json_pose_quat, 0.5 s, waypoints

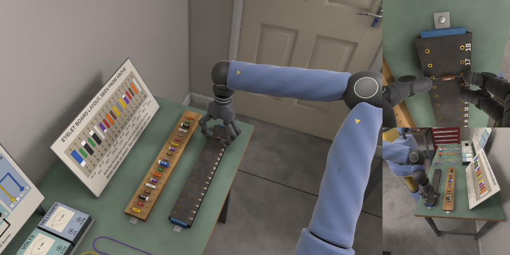R 516 -701 882, -3 21 -98, -99 11 6, 45, tips 0 -34 159, 15 36 162, -15 32 159. Base. Camera 232 147 1945, 28 -60 -75, -91 -42 0
{"arm": {"position": [0.516, -0.701, 0.882], "rotation": [0.058, -0.659, 0.744, 0.090], "gripper": 0.045, "thumb": [0.000, -0.034, 0.159], "index": [0.015, 0.036, 0.162], "middle": [-0.015, 0.032, 0.159]}, "base": [0.000, 0.000, 0.000]}

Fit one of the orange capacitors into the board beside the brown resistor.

{"arm": {"position": [0.517, -0.701, 0.891], "gripper": 0.048, "thumb": [0.000, -0.035, 0.159], "index": [0.015, 0.035, 0.161], "middle": [-0.015, 0.035, 0.160]}}
